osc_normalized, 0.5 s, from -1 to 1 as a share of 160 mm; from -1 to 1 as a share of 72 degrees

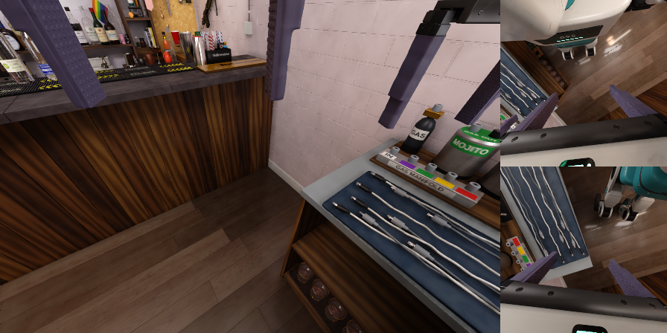R 397 -323 342, 0 1 -100, 0 100 1, 128. L 304 25 429, 0 0 -100, 0 100 0, 128. Base. Camera 155 -10 470, 76 -8 -65, -11 -99 0

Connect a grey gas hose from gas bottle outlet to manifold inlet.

[0.000, 0.000, 0.000, 0.000, 0.000, 0.000, -1.00, 0.000, 0.000, 0.000, 0.000, 0.000, 0.000, -1.00, 0.342, -0.057, -0.258]
